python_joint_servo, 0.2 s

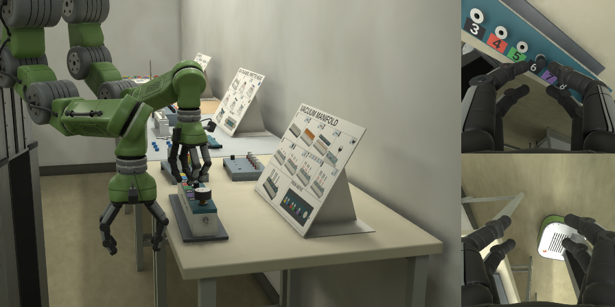R joints 43 -27 81 43 139 120 -99, 367 -462 934, 0 0 -100, -96 -27 0, 68, tips 18 -42 146, 18 42 146, -18 42 146, -18 -42 147. L joints -41 4 42 65 123 144 -57, 429 -101 970, 0 0 -100, 76 -65 0, 23, tips 18 20 146, 18 -20 147, -18 -20 146, -18 20 147. Torso joints 819. Base. Camera 634 -1548 1384, -7 97 -23, 100 7 0
right.servo_j([0.743, -0.472, 1.412, 0.755, 2.427, 2.090, -1.728])
right.gripper.move(0.068)
right.move_thumb(0.018, -0.042, 0.146)
right.move_index(0.018, 0.042, 0.146)
right.move_middle(-0.018, 0.042, 0.146)
right.move_ring(-0.018, -0.042, 0.147)
left.servo_j([-0.708, 0.078, 0.726, 1.132, 2.149, 2.510, -0.999])
left.gripper.move(0.023)
left.move_thumb(0.018, 0.020, 0.146)
left.move_index(0.018, -0.020, 0.147)
left.move_middle(-0.018, -0.020, 0.146)
left.move_ring(-0.018, 0.020, 0.147)
torso.move(0.819)
base.move(0.000, 0.000, 0.000)

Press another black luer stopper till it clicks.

right.servo_j([0.743, -0.473, 1.412, 0.756, 2.426, 2.091, -1.728])
left.servo_j([-0.706, 0.015, 0.776, 1.162, 2.117, 2.551, -1.032])
left.move_thumb(0.018, 0.019, 0.146)
left.move_middle(-0.018, -0.019, 0.146)
left.move_ring(-0.018, 0.020, 0.146)
